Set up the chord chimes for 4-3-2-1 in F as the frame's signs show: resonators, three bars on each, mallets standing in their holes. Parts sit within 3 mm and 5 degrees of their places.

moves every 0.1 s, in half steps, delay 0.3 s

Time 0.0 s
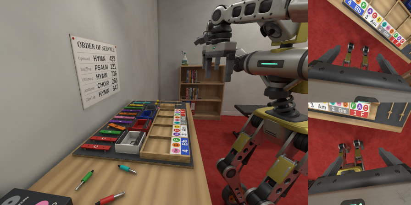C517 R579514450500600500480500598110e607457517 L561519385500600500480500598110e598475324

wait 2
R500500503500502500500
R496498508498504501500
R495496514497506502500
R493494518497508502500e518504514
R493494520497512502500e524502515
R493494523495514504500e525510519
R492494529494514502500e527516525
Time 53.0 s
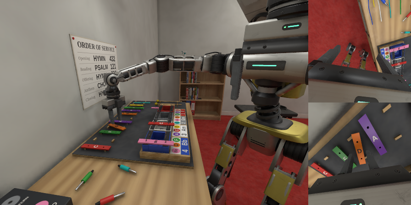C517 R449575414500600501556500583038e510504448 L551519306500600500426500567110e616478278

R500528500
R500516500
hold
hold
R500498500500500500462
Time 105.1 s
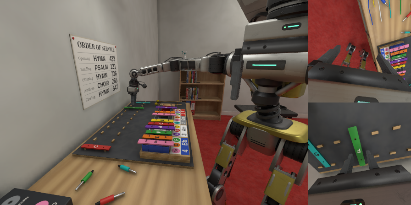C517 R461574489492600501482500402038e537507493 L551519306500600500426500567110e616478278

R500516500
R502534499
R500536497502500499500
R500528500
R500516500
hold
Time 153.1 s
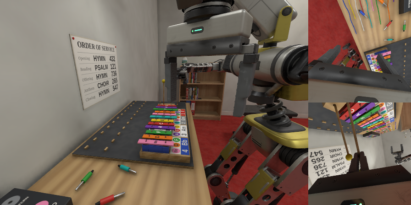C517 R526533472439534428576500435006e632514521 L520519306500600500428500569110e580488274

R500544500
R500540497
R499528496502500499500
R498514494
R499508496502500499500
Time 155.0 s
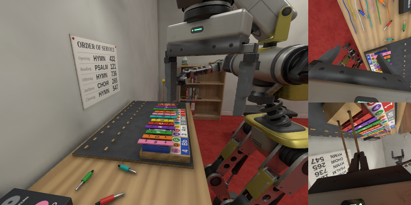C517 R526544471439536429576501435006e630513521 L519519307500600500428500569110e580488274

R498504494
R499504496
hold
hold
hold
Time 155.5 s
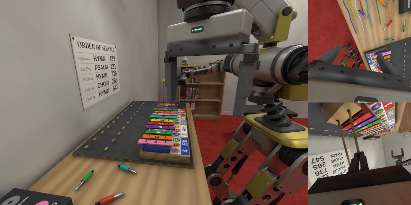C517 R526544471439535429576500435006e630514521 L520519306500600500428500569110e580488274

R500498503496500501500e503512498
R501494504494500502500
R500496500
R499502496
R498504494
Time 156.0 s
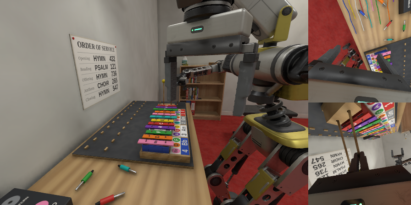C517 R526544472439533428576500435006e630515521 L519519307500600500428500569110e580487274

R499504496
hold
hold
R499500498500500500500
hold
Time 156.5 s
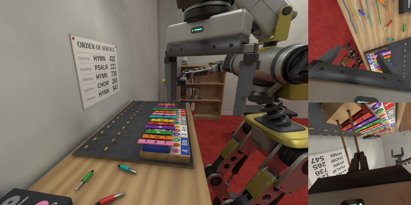C517 R526544471439533428576500435006e630515521 L520519307500600500428500569110e580487274

hold
R500500500
hold
R501496504494500502500
R500494507492500503500
R501496502
R501500494501500502500
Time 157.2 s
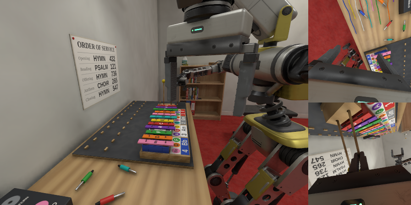C517 R526544471439533428576500435006e630515521 L520519306500600500428500569110e580487274

R500502493
R499504496
hold
hold
hold
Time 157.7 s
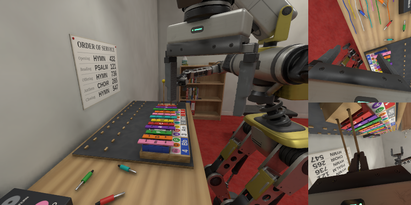C517 R526544472438531428576501435006e631516521 L520519307500600500428500569110e580487274

R499500498499500498523
hold
hold
hold
hold
hold
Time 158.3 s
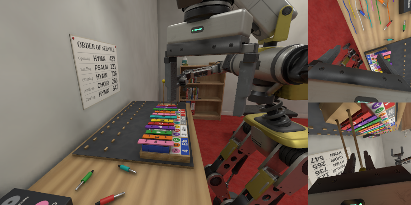C517 R526544471438531428576500435029e631516521 L519519306500600500428500569110e580487274

hold
R513498517
R530494535501500502500
R541490547
R545486551500500500540
R549482558500500500540
R551480559500500500540
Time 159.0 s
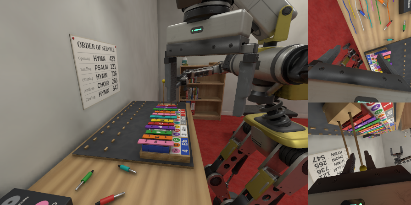C517 R529544475438531428576500435029e635517520 L519519306500600500428500569110e580487274

R543482550500500500540
R531486537498500501540
R515494519
R504498505e499508498
hold
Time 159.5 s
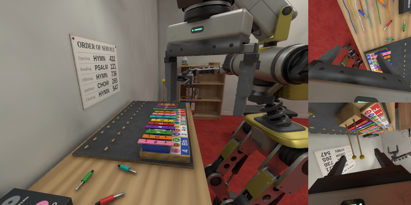C517 R542539490438531428576501435101e647518514 L520519307500600500428500569110e580487274

hold
hold
hold
hold
hold
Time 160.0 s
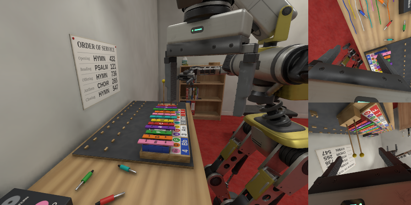C517 R544538492438530428576501435110e648519513 L520519306500600500428500569110e580487274

hold
hold
hold
hold
hold
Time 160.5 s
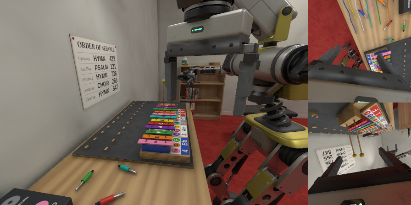C517 R544538492438530428576501435110e648519513 L520519306500600500428500569110e580487274

hold
hold
hold
hold
hold
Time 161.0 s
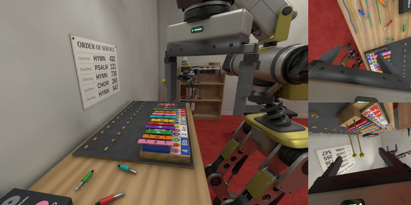C517 R544538492438530428576501435110e648519513 L519519306500600500428500569110e580487274

done
